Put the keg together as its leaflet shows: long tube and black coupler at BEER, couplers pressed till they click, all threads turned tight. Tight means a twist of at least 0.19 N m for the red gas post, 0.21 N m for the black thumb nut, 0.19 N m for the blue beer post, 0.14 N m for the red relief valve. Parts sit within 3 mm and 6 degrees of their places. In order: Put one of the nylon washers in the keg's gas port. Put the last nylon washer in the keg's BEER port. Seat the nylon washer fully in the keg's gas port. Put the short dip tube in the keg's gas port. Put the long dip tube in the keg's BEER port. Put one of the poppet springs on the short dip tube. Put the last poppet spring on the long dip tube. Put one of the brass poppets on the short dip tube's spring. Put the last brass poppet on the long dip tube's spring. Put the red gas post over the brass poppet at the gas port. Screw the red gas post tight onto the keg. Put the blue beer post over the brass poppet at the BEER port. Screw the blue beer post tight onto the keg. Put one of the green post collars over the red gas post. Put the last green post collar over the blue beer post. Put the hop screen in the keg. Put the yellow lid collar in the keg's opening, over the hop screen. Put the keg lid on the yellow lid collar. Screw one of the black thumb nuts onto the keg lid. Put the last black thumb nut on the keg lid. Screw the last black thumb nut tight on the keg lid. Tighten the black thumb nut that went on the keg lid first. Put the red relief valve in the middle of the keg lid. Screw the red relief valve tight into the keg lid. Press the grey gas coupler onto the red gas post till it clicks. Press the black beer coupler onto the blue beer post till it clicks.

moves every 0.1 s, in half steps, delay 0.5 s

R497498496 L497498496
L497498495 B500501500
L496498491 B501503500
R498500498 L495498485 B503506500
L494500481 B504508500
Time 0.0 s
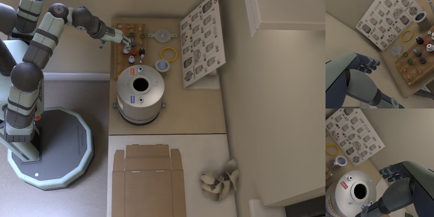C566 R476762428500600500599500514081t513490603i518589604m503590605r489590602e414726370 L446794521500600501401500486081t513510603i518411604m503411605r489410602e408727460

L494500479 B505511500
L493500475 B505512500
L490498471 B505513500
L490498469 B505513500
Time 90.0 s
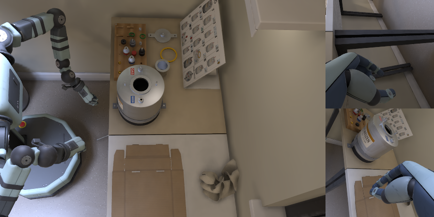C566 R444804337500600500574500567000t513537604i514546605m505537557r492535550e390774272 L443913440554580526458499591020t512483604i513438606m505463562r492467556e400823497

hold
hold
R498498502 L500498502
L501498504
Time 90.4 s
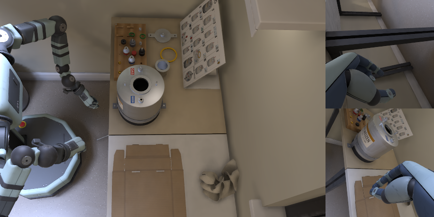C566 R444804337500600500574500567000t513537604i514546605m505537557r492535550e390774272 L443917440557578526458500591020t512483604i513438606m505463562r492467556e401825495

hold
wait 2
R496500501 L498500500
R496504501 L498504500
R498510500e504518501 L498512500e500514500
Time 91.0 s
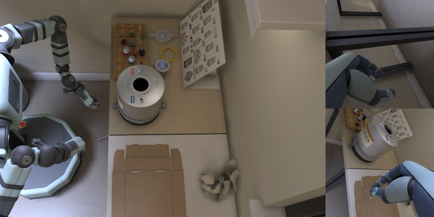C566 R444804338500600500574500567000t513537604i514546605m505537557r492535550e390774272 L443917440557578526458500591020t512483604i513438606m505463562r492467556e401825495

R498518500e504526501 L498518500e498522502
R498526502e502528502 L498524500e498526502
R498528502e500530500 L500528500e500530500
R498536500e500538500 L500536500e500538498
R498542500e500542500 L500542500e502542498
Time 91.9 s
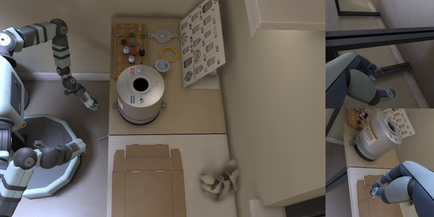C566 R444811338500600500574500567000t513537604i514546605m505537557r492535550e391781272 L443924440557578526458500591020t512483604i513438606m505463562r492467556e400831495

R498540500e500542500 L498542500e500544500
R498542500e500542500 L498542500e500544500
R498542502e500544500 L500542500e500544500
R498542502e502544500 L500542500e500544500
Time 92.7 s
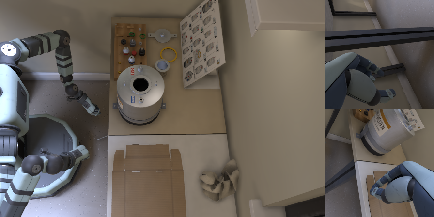C566 R444833338500600500574500567000t513537604i514546605m505537557r492535550e391803271 L443946440557578526458500591020t512483604i513438606m505463562r492467556e400854494

R498542500e500542500 L500542500e500542500
R498540500e500542500 L500542500e500542500
R498542500e500544500 L498542500e500544498
R498540500e500542500 L498540500e500542500
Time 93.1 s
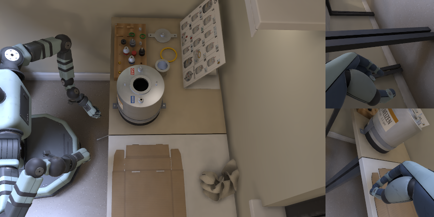C566 R444842338500600500574500567000t513537604i514546605m505537557r492535550e391810271 L443955440557578526458500591020t512483604i513438606m505463562r492467556e400861494

R498542500e500544500 L498544500e500544498
R498542502e500542500 L500542500e500542500
R498542502e500544500 L500542500e502542500
R498544500e500544500 L500544500e502544500
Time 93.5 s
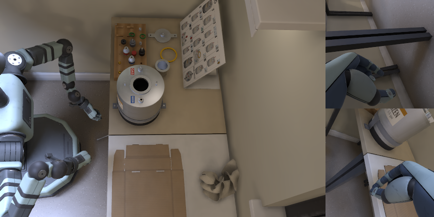C566 R444852338500600500574500567000t513537604i514546605m505537557r492535550e391822271 L443965440557578526458500591020t512483604i513438606m505463562r492467556e400873494

R498544500e500546500 L498544500e500546498
R498540500e500544500 L498540500e500542500
R498540500e500542500 L498540500e500542500
R498542500e500544500 L500542500e500544500
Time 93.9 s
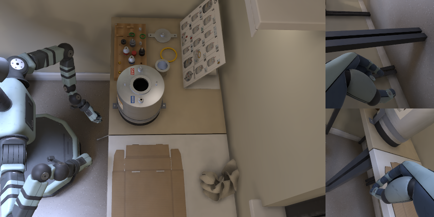C566 R444861338500600500574500567000t513537604i514546605m505537557r492535550e391829271 L443973440557578526458500591020t512483604i513438606m505463562r492467556e400880494

R498542500e500544500 L500544500e500544500
R498544500e500544500 L500544502e500544500
R498542500e500544500 L500542500e500544500
R498542500e500544500 L498542500e500544500
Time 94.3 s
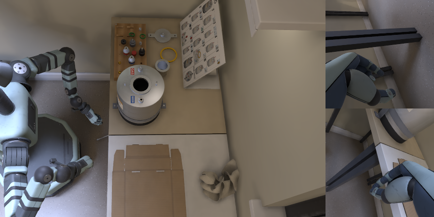C566 R444870338500600500574500567000t513537604i514546605m505537557r492535550e391839271 L443983440557578526458500591020t512483604i513438606m505463562r492467556e401889494

R498542500e500544500 L498542500e500544500
R498542502e500544500 L500544500e500544500
R498542502e500544500 L500544500e500544500
R498546500e500546500 L498546500e500546498
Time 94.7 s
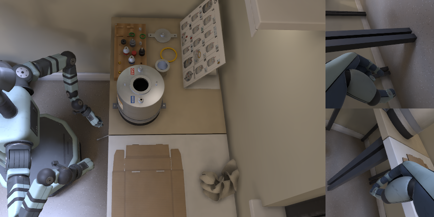C566 R444880338500600500574500567000t513537604i514546605m505537557r492535550e391849271 L443993440557578526458500591020t512483604i513438606m505463562r492467556e401899494

R498544500e500546500 L498542500e500544498
R498540500e500542500 L500540500e500542500
R498534500e500540502 L500536500e500538502
R500528500e500536502 L500530500e499534504
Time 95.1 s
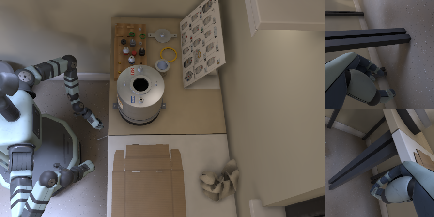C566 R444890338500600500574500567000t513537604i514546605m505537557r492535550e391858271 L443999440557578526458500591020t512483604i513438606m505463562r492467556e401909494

R500524500e500528502 L500522500e499528504
R498516500e500520500 L500516500e500518500
R498510500 L500510500e502510498
Le500506498
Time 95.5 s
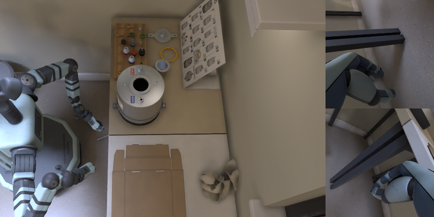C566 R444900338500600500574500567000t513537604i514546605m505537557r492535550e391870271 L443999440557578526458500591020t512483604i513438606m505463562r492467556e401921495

hold
hold
R498504500 L500504502
R498516500e500516500 L500516502e500516500
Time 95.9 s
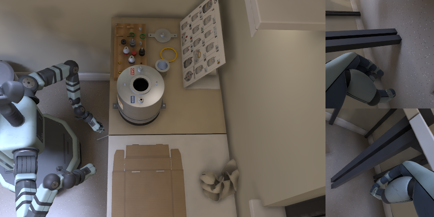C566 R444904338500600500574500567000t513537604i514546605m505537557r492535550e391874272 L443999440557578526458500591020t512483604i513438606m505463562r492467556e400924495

R498530500e500534500 L498532500e500534500
R500544500e500546500 L498546498e502546498
R500552500e500550498 L500552500e501550496
R498552500e500550498 L500552500e501550496
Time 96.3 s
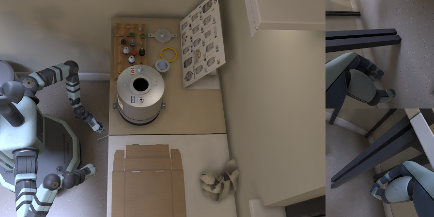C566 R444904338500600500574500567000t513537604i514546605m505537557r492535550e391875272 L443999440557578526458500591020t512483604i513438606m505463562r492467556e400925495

R498548502e500546498 L500548500e499548496
R498540502e500542500 L500542500e500542498
R498538500e500540500 L500538500e500540500
R498534500e500538500 L498534500e500538502
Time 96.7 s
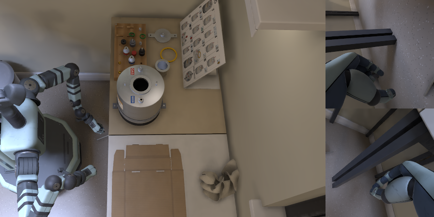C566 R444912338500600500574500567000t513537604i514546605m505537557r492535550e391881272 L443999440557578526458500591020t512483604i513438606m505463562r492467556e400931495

R498524500e500530502 L498524500e499530506
hold
hold
hold
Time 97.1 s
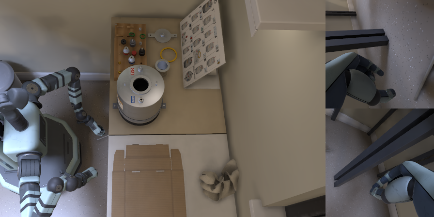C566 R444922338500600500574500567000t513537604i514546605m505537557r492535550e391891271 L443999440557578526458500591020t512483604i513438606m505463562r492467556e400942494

hold
hold
L509514502
L518532507500498500500
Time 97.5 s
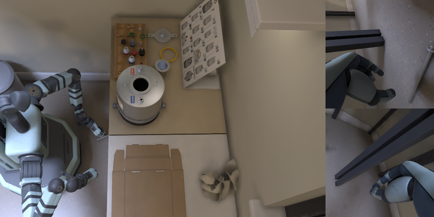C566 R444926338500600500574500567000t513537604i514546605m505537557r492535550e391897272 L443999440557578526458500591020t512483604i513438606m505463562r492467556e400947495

L522546508500498502500
L527554511
L529556510498500502500
L524552509
L518538507
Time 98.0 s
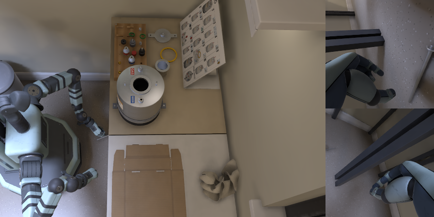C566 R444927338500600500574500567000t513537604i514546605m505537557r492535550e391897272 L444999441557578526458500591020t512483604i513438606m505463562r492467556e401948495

L513526505e493522485
L507512503
hold
hold
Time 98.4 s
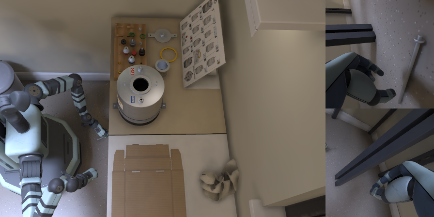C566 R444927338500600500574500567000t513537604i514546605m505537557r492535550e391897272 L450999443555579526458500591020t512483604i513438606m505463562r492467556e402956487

hold
hold
L500500500
hold
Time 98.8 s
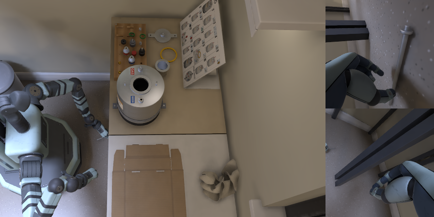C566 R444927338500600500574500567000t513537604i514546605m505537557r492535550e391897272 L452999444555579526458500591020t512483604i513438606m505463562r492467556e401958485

L498504498
L494508499500498498500
L494508499
L494510499
L495510497
L495510497
L498510500
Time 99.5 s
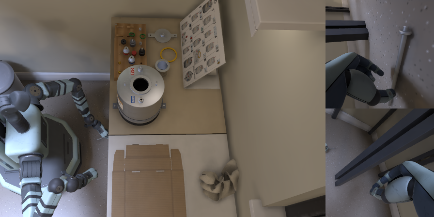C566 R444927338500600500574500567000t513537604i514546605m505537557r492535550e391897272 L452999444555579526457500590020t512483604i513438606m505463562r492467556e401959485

L500510500
L500508500
L500506500
L500504500
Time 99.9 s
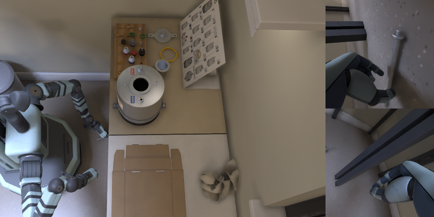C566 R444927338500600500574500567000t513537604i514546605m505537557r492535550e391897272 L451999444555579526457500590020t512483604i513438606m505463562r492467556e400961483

hold
L500500500
hold
hold
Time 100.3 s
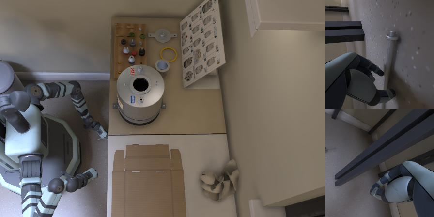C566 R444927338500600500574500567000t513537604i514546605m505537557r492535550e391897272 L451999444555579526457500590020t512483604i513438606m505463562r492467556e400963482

hold
hold
hold
L502500500
Lt501500501
L500498500
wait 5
Lt501496499i500502500
L500500500502500500500t500493500i500506500
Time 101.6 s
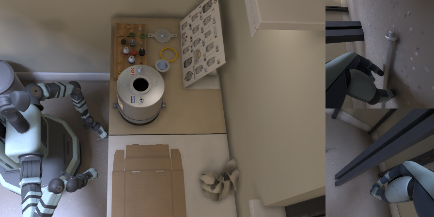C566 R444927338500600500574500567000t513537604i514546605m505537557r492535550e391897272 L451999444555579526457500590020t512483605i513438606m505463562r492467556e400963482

L500500500502502500500
Lt500494500i500506500
L502500500500502500500t500494500i500506500
Lt501493500i501506500
L500500500502502500500t501493500i501506500
Lt501493499i501507499
L498500500500502502500t501493499i501507499
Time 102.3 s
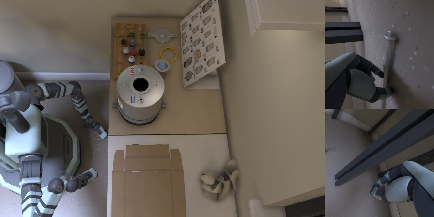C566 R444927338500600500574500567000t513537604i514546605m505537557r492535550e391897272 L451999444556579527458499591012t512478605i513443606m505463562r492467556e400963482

L498500502500502502500t500494499i501507499
Lt500498499i500503499
L500500502502502500500t500494498i501508497m500500499r500500499
Lt501490496i502512495m500500497r500500497
